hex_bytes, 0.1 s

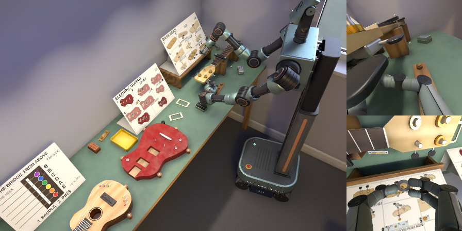R 148 1260 1722, -42 90 12, -61 -17 -77, 18, tips 0 -20 130, 12 15 131, -12 14 131. L 229 1443 1610, 41 21 89, 81 37 -46, 55, tips 0 -28 107, 12 -99 132, -12 -100 131. Base. Camera 1497, -4 74 67, 100 6 0

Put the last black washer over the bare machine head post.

8358408898708C37DAFA68008008008008008008008008008008008008008008008DD800800800800800800800800800800800800
